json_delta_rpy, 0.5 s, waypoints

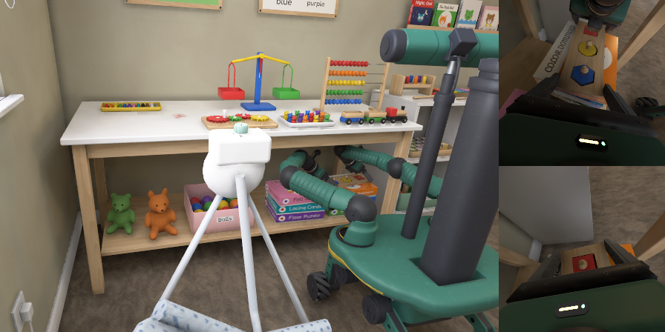R 694 -254 172, 14 -73 -66, -98 -18 0, 100. L 648 -14 171, 15 -76 -64, -98 -20 0, 100. Base. Camera -829 867 912, 89 -27 -38, -27 -96 6

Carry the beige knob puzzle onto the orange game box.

{"right": {"position": {"x": -0.4, "y": 0.5, "z": -0.7}, "rotation": {"roll": 0.1, "pitch": 0.1, "yaw": 0.0}, "grip": 1.00}, "left": {"position": {"x": -0.9, "y": 0.4, "z": 0.1}, "rotation": {"roll": 0.0, "pitch": 0.0, "yaw": 0.2}, "grip": 1.00}, "base": {"forward": -0.1, "left": 0.0, "turn_left": 0.0}}
